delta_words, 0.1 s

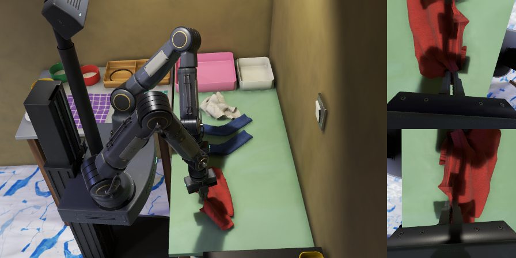R -38 1304 1018, 8 100 3, 95 -8 30, 4. L -55 1303 1166, 10 99 -5, -100 9 -3, 4. Base. Camera 1368, -4 68 73, 100 6 0

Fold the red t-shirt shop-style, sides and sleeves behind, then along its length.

R right 11 up 35 near 1 tipnear 1 cw 3 tipleft 2 close 4 L right 13 up 35 tipleft 2 close 4 B500500500
